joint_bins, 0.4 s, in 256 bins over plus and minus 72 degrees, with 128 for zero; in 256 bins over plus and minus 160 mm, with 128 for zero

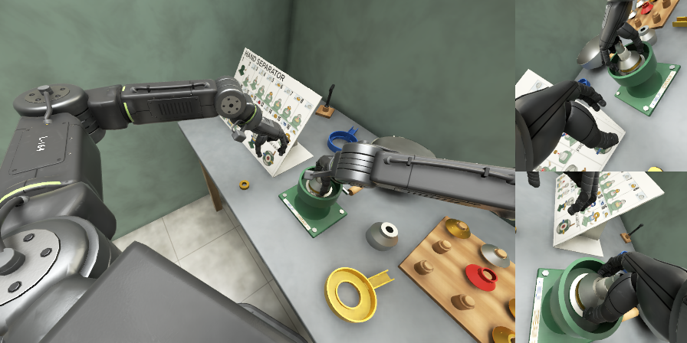R joints 94 20 -107 107 52 -62 80, 498 42 887, -2 1 -100, 93 37 -1, 55, tips 12 5 104, 20 73 105, 5 73 105, -8 35 50, -18 34 45. L joints 85 64 -90 112 88 -49 -3, 502 198 923, 0 0 -100, -64 77 0, 46, tips 12 -10 105, 20 -68 105, 5 -69 105, -8 -34 55, -18 -33 50. Torso joints 674. Base. Head 28 50. Camera 122 37 1339, 56 30 -77, 47 -88 0

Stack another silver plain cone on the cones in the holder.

128 128 128 128 128 128 128 126 129 126 128 128 129 128 128 128 128 128 128 128 128 128 128 128 128 128 128 128 128 128 147 128 128 128 128 128 128 128 128 128 128 128 128 128 128 128 128 128 128 128 128 128
